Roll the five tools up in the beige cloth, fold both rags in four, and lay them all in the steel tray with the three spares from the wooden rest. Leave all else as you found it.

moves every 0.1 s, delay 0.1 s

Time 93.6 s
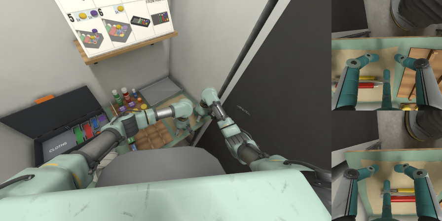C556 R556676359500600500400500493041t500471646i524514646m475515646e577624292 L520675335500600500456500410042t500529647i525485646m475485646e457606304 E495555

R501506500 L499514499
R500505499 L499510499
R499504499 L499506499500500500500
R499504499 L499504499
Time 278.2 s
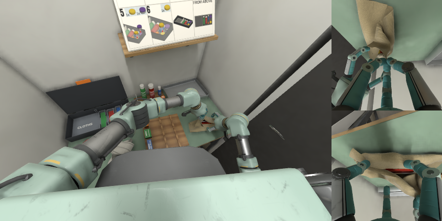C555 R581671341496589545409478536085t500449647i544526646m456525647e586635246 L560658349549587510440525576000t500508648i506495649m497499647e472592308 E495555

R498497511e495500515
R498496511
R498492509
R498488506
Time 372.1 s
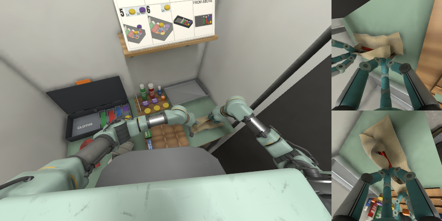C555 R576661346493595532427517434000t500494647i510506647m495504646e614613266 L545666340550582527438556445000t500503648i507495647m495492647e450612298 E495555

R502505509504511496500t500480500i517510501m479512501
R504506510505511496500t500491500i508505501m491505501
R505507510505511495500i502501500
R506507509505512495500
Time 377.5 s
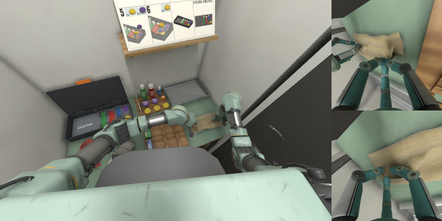C555 R593674354512598513425500566017t500484646i514508647m486509647e584628276 L545666340550582527438556445000t500503648i507495647m495492647e450612298 E495555

Rt500505500i496497500m505497500
Rt500505500i496497500m505497500
Rt500505500i495498500m505497500
Rt500505500i495498500m505497500
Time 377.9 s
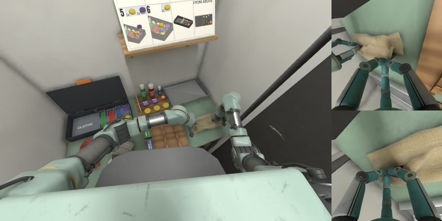C555 R593675354512598513425500566005t500490647i510505647m491505647e584628276 L545666340550582527438556445000t500503648i507495647m495492647e450612298 E495555

Rt500505500i495497500m506497499
R499498499t500506500i494497500m507496499
R499497499t500507499i493497499m504498498
R499495499i492496498
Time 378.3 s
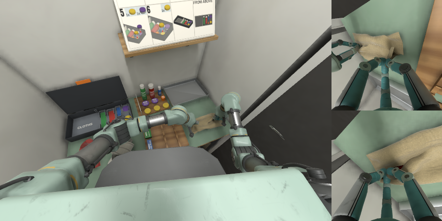C555 R593675354512598513425500566001t500493648i508503649m491505650e584628276 L545666340550582527438556445000t500503648i507495647m495492647e450612298 E495555

R500494500t500511494i485493491m516490490
Rt500518489i476487483m527484482
R500496499t500524484i469482474m534480474
hold
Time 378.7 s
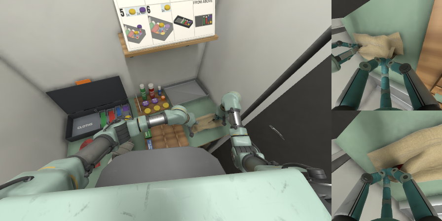C555 R593674354512598513425500566000t500495648i507503649m491505649e584628277 L545666340550582527438556445000t500503648i507495647m495492647e450612298 E495555

hold
Rm533481473
hold
R500494499 L499498498
R502491499 L498497497
R503487500 L498497496
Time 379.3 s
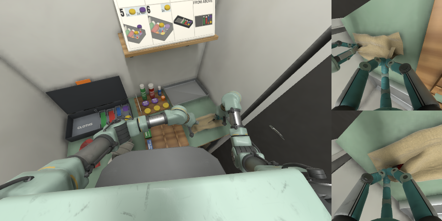C555 R593673354512598513425500566000t500495648i507503649m491505649e584628277 L545665340550582527438556445000t500503648i507495647m495492647e450612298 E495555

R504486500 L498497496
R503487499502500498500 L498497496
R503489498504500496500 L498497496
R503491497505500495500 L498498496
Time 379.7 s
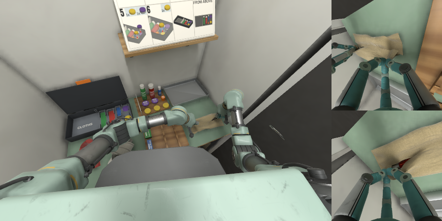C555 R595670354513598514425500566000t500495648i507503649m491505649e584627277 L545665339550582527438556445000t500503648i507495647m495492647e449612298 E495555

R504491498506500495500 L498498496
R504491498506500495500 L497498496
R504491497506500495500i469483474 L497498496
hold
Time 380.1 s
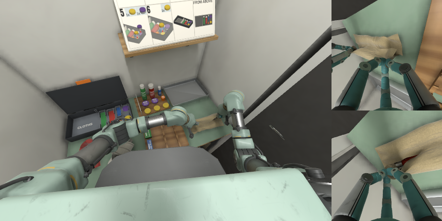C555 R596667354519596521425500566000t500495648i507503649m491505649e586629273 L544665338550582527438556445000t500503648i507495647m495492647e449612298 E495555

hold
R500497499501500499500
hold
hold
R500498499
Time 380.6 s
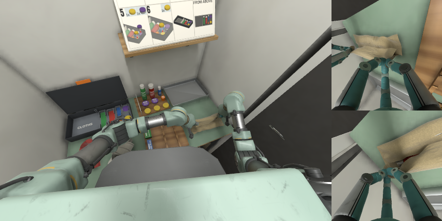C555 R597666354520595523424500565000t500496648i507503649m492506649e586629272 L544665338550582527438556445000t500503648i507495647m495492647e448612297 E495555

hold
R500498498 L499498497
R501498495 L499499495
R503498493 L500500492
R503498492 L500500491
R503498492 L500500490
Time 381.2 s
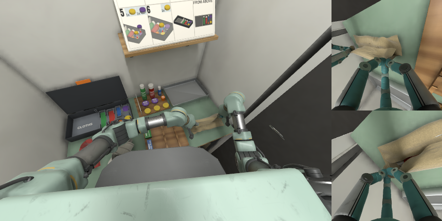C555 R597666353520595523424500565000t500496648i507502649m492506649e587629271 L544665337550582527438556445000t500503648i507495647m495492647e448613297 E495555

R503500492 L501501490
R503501491 L501503489
R503502491 L501503489
R502501493 L501502491
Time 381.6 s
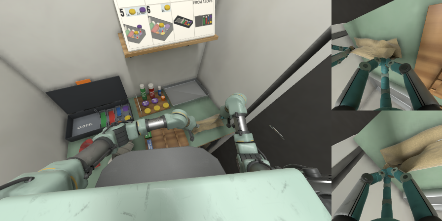C555 R598666351520595523424500565000t500496647i507502649m492506649e588630269 L545666334550582528438556445000t500503648i507495647m495492647e449614296 E495555

R502500495
R501499497 L499500496
hold
hold
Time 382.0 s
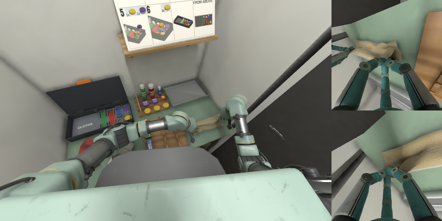C555 R599667349520595523424500565000t500496647i507502649m492506649e588630267 L546667332550582528438556445000t500503648i507495647m495492647e449615295 E495555

hold
hold
R500500500 L498500500
R499502502 L497503502
R498504504 L496506505
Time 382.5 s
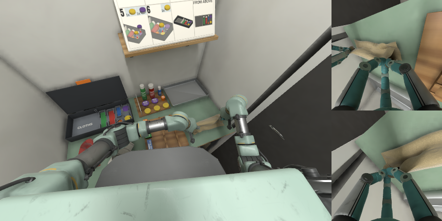C555 R599667349520595523424500565000t500496647i507502649m492506649e588630267 L546667332550582528438556445000t500503648i507495647m495492647e449615295 E495555

R498506506 L496508506
R497508506 L496509506
R498510505 L496510505
R499509503 L497510502
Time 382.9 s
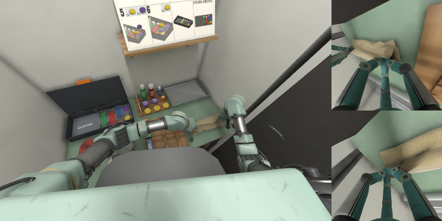C555 R598670351520595523424500565000t500496647i507502649m492506649e588630269 L545670335550582527438556445000t500503648i507495647m495492647e449615295 E495555

R500508500 L498509499
R501506496 L500507495
R502505493 L501505491e502501498
R503503490 L502504489
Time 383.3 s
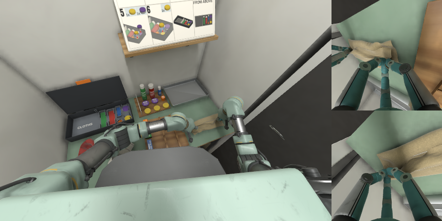C555 R598673351520595523424500566000t500496647i507502649m492506649e588630268 L545673334550582528438556445000t500503648i507495647m495492647e450616294 E495555

R504502489 L502502488
R503501491 L501501491
hold
hold
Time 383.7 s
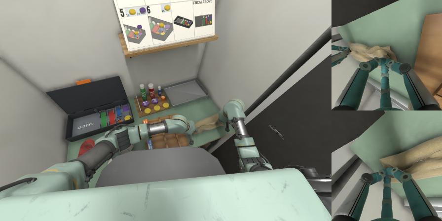C555 R599675349520595523424500565000t500496647i507502649m492506649e589630266 L546674332550582528438556445000t500503648i507495647m495492647e450617293 E495555

hold
R500498499 L499499498
hold
R500498501 L498499499
R499497506 L496500503
R497498510 L495501507
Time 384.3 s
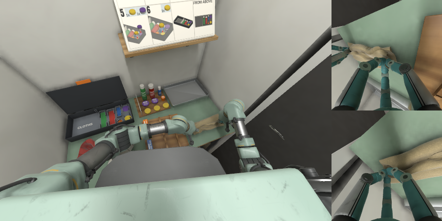C555 R599675349520595523424500565000t500496647i507502649m492506649e589630266 L546674332550582528438556446000t500503648i507495647m495492647e450617293 E495555

R496499512 L494502510
R495500513 L494502511
R496501512 L494502511
R497500509 L495501509
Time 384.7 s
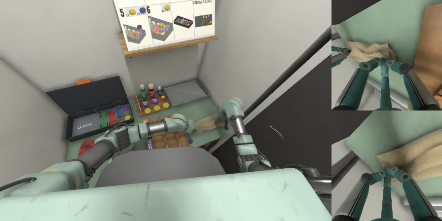C555 R598675353520595523424500565000t500496647i507502649m492506649e588629270 L544676336550582527438556445000t500503648i507495647m495492647e450616294 E495555

R498499506 L496500505
R499499502
hold
hold
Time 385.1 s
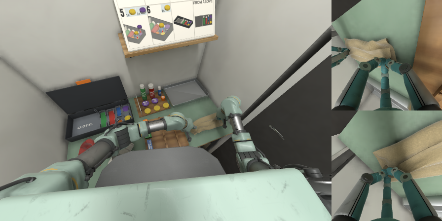C555 R597675355520595523424500565000t500496647i507502649m492506649e588629271 L544676337550582527438556446000t500503648i507495647m495492647e450615294 E495555

R499497497 L496497498
R498496494 L495496496
R496495493 L494495495
R497496493 L494496493
R500496494 L498497494
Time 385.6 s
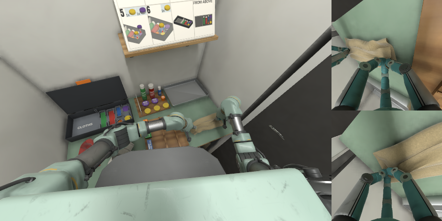C555 R597675354520595523424500565000t500496647i507502649m492506649e587629270 L543675337550582527438556446000t500503648i507495647m495492647e449616294 E495555

R505497495 L503498495
R508497497 L507498497
R509497497 L507499497
R505498496 L503499495
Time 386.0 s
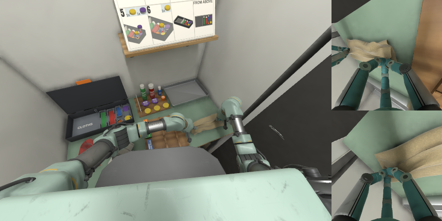C555 R594673351520595523424500565000t500496647i507502649m492506649e585628268 L540673334550582528438556445000t500503648i507495647m495492647e446615292 E495555

R500498495 L498498493
R498498495 L496498494
hold
hold
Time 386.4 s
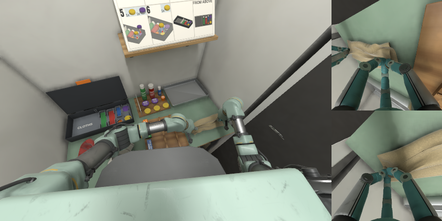C555 R598674351520595523424500565000t500496647i507502649m492506649e588630268 L544675334550582527438556446000t500503648i507495647m495492647e449616293 E495555

hold
hold
R500500501 L498501500
R500501503 L497503502
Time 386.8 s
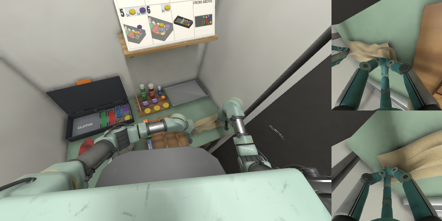C555 R598674351520595523424500565000t500496647i507502649m492506649e589630268 L544675334550582527438556445000t500503648i507495647m495492647e449616293 E495555

R500502506 L497505503
R500502507 L497505504
R499501508 L497503505
R497500508 L496501507
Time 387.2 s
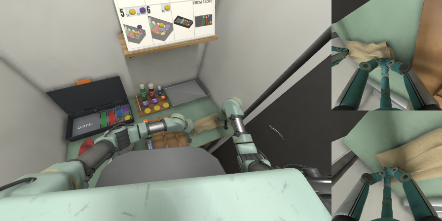C555 R595674352520595523424500565000t500496647i507503649m492506649e585628268 L540675334550582528438556445000t500503648i507495647m495492647e447615291 E495555

R496499509 L495499508
R496499509 L495499509
R496499509 L495499509
R496498509 L495499509
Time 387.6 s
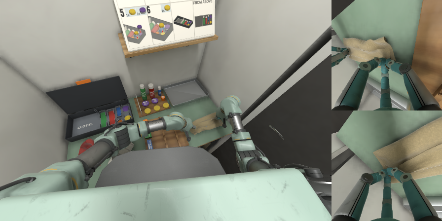C555 R597676356520595523424500566000t500496647i507503649m492506649e587629272 L543677339550582527438556445000t500503648i507495647m495492647e450616294 E495555

R496499509 L495498509
R496498509 L495498508
L496498506
hold
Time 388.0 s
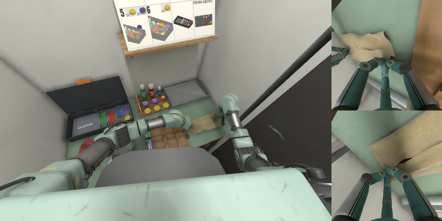C555 R596676359520595523424500566000t500496647i507503649m492506649e586628275 L542677342550582527438556445000t500503648i507495647m495492647e450614296 E495555

hold
hold
L502496500t500476484i474516479m525520479
L505494502t500486490i482511486m516515486
L506494503t500508499i499501496m499505496
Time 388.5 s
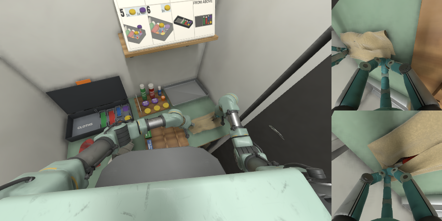C555 R596676360520595523424500566000t500496647i507503649m492506649e586627276 L542676343550582528438556445000t500503648i507496647m495492647e450614296 E495555

L506495502t500516499i512493499m486497499
L506496500t500520499i514490500m483495500
L507496499t500518499i515490502m483493502
R499498499 L508496498t500509500i507496502m492496502
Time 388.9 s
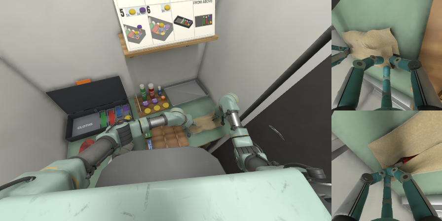C555 R596676360520595523424500566000t500496647i507503649m492506649e586627276 L544676344550582527438556445029t500523646i519489646m481489646e453613297 E495555

L508496497t500502500i502499501m498499501
L508496495i499501500m501500500
L508496494t500493498i491505496m509505496
L507496493t500488496i484509493m516509493
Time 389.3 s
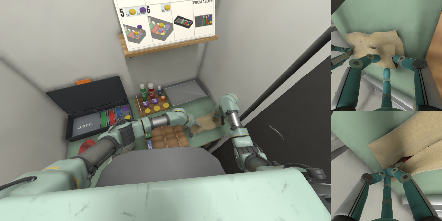C555 R596676360520595523424500566000t500496647i507503649m492506649e586627276 L547675343550582528438556445033t500525646i521488647m479488647e455613297 E495555

L506497493t500489496i486508494m514508494
L504497494t500504502i506497503m494496503
L502498494
L501498496
